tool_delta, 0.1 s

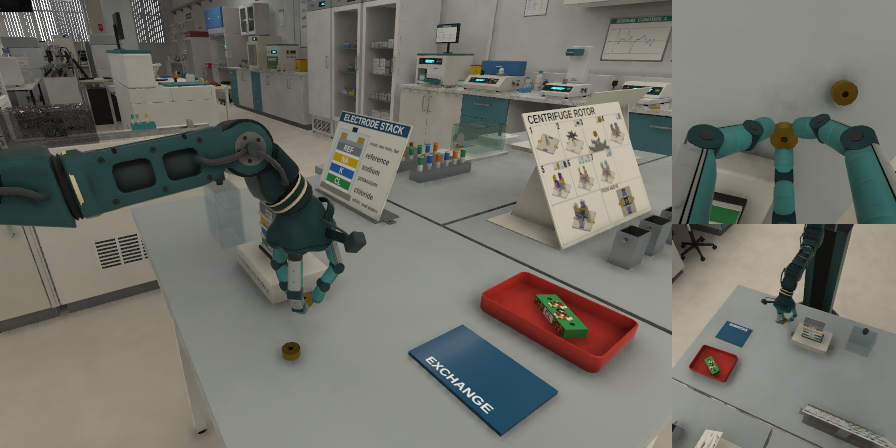R -47 335 483, 1 100 0, -93 1 -38, 20, tips 0 -18 151, 15 9 151, -16 9 152. Base. Camera 385, 0 41 91, 100 0 0

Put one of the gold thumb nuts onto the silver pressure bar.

R499499445500500500485t500509496i489494494m513492493 B500500500
